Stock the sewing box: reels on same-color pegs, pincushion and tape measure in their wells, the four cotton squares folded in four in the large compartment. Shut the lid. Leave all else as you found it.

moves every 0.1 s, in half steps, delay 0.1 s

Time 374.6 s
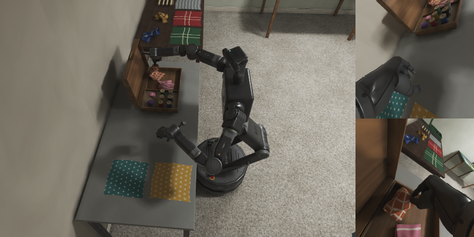C552 R446847676494600500513500599000t515540625i516553626m507545563r490543556l478542551e525788639 L474847481500600500566500425022t515479625i515428626m507456574r490460566l479461559e546820413

R500474500500498504500
R500480502
R500486500
hold
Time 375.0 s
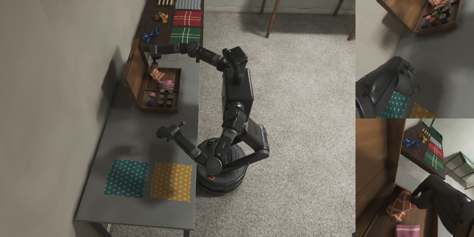C552 R446842676492600501512500599000t515540625i516553626m507545563r490543556l478542551e526786640 L474847481500600500566500425022t515479625i515428626m507456574r490460566l479461559e546820413

hold
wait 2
R504494500
R506488499
R506480501500498500500
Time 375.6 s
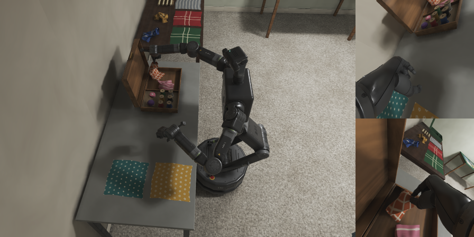C552 R446841676492600501512500599000t515540625i516553626m507545563r490543556l478542551e526786641 L474847481500600500566500425022t515479625i515428626m507456574r490460566l479461559e546820413

R508474501
R510466499500498498500
R512460499
R510460499500498498500
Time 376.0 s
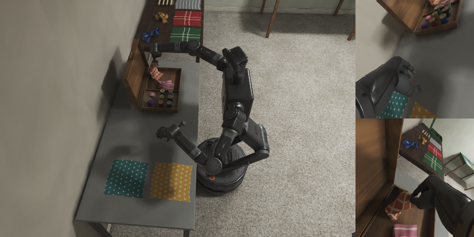C552 R447836676493600500511500599000t515540625i516553626m507545563r490543556l478542551e528783642 L474847481500600500566500425022t515479625i515428626m507456574r490460566l479461559e546820413

R512460499500498498500
R514462499500498498500
R518462498500498498500
R522466498500496496500
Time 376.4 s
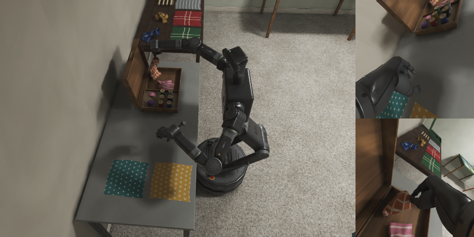C552 R450828675494600500509500600000t515540625i516553626m507545563r490543556l478542551e530779644 L474847481500600500566500425022t515479625i515428626m507456574r490460566l479461559e546820413

R528470497500496496500e520478518
R532476499500498496500e524478520
R536480499500498496500
R536486499499496494500
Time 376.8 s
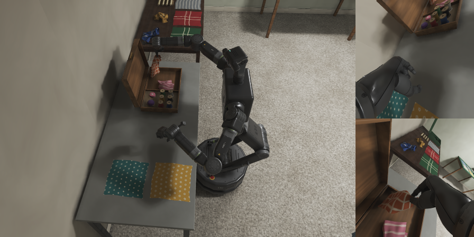C552 R456823675497600500507500600000t515540625i516553626m507545563r490543556l478542551e535775649 L474847481500600500566500425022t515479625i515428626m507456574r490460566l479461559e546820413

R538486496
R538488496500498498500
R540492496500498498500
R540496498
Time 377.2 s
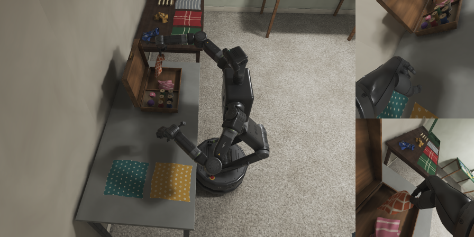C552 R462821674499600500505500600000t515540625i516553626m507545563r490543556l478542551e542774654 L474847481500600500566500425022t515479625i515428626m507456574r490460566l479461559e546820413

R540498498
R536498497500498500500
R530498497
R522498498
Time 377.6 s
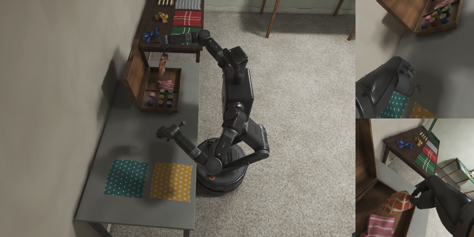C552 R470821674499600500504500600000t515540625i516553626m507545563r490543556l478542551e549774659 L474847481500600500566500425022t515479625i515428626m507456574r490460566l479461559e546820413

R514498499
R506498499
hold
hold
